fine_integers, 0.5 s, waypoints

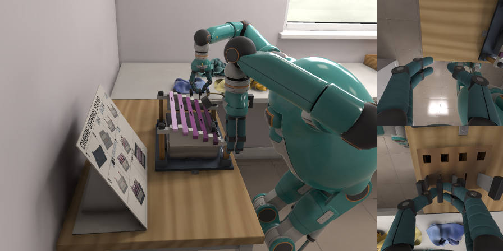R 392 -337 116, 0 0 -100, 100 1 0, 7, tips 0 -13 145, 12 11 147, -12 11 147. L 388 367 229, 0 0 -100, 1 -100 0, 27, tips 0 23 146, 12 -22 147, -12 -21 146. Base. Camera 562 1111 648, -8 -89 -44, -100 7 3
39199,-33689,11581,22024,22357,50,668,0,-1260,14520,1151,1131,14656,-1152,1106,14677,38794,36713,22892,31407,141,-16,2701,0,2262,14563,1152,-2163,14680,-1151,-2135,14645,0,0,0

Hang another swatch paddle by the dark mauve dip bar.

39261,-32298,19177,21988,22321,-98,0,0,263,13807,1151,-67,14158,-1152,-186,14172,38771,36729,22909,31407,141,-16,2715,0,2259,14569,1151,-2193,14634,-1152,-2135,14603,19,6,0
